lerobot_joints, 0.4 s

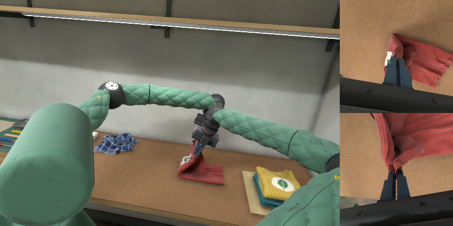R joints 113 33 -105 99 119 -69 41, 770 -10 156, -4 32 -95, 34 -89 -31, 5. L joints 112 14 -112 67 114 -102 -112, 903 44 158, -20 26 -95, 32 -90 -31, 4. Torso joints 447. Base. Camera -99 -339 680, 82 46 -35, 51 -86 7
{"right_j1.pos": 113.0, "right_j2.pos": 32.7, "right_j3.pos": -104.9, "right_j4.pos": 99.4, "right_j5.pos": 119.0, "right_j6.pos": -69.5, "right_j7.pos": 40.5, "right_grip.pos": 5, "left_j1.pos": 111.9, "left_j2.pos": 13.6, "left_j3.pos": -112.3, "left_j4.pos": 66.7, "left_j5.pos": 114.1, "left_j6.pos": -102.3, "left_j7.pos": -112.1, "left_grip.pos": 3, "t1.pos": 447.0, "forward.pos": 0.0, "left.pos": 0.0, "turn_left.pos": 0.0}

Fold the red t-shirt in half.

{"right_j1.pos": 110.1, "right_j2.pos": 37.1, "right_j3.pos": -104.4, "right_j4.pos": 98.7, "right_j5.pos": 121.1, "right_j6.pos": -68.3, "right_j7.pos": 35.0, "right_grip.pos": 3, "left_j1.pos": 109.5, "left_j2.pos": 6.9, "left_j3.pos": -113.6, "left_j4.pos": 59.0, "left_j5.pos": 113.3, "left_j6.pos": -105.6, "left_j7.pos": -113.7, "left_grip.pos": 2, "t1.pos": 447.1, "forward.pos": 0.0, "left.pos": -0.1, "turn_left.pos": 0.0}
